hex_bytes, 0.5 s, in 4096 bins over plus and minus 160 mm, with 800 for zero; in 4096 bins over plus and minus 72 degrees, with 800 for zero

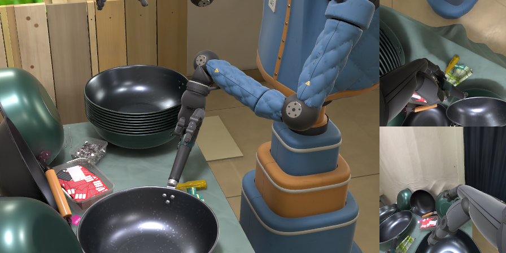R -178 590 1685, 15 64 -75, -94 -14 -30, 96, tips 17 -13 122, 29 106 123, 6 107 125, -18 107 121. L 3 873 1397, -26 34 -90, 16 -91 -39, 24, tips 16 -27 123, 26 -69 124, 6 -67 124, -13 -42 57. Camera 1008, 1 51 86, 100 -1 0

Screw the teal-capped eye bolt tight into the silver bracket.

8017FC7FC8008008000008008008008008008008008008008008008008038048017FE801807B4F7BF9EE8CF8196D78538007128577FD802804
